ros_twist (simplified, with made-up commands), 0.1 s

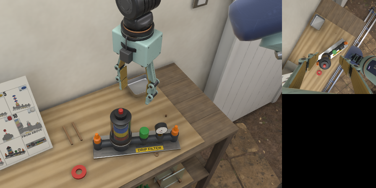R 581 91 1132, 1 -3 -100, -92 -40 0, 95. Base. Camera 42 434 1805, 56 -38 -73, -51 -86 5

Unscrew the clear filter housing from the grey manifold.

twist: {linear: {x: -0.030, y: 0.157, z: -0.010}, angular: {x: 0.00, y: 0.00, z: -0.74}}
gripper: {position: 0.095}
cmd_vel: {linear: {x: 0.000, y: 0.000}, angular: {z: 0.00}}
